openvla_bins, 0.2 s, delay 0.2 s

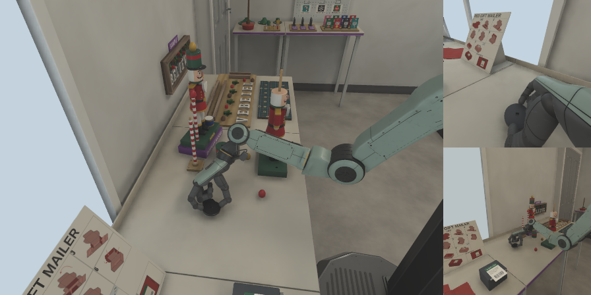R -34 201 917, 12 98 13, -98 13 -12, 32, tips 21 21 133, 21 91 134, 8 53 81, -13 50 71. Base. Camera 739, -3 -79 -61

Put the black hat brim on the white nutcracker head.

128 121 123 128 128 128 38 129 129 128 128 127 128 128 128 127 128 129 127 128 128 128
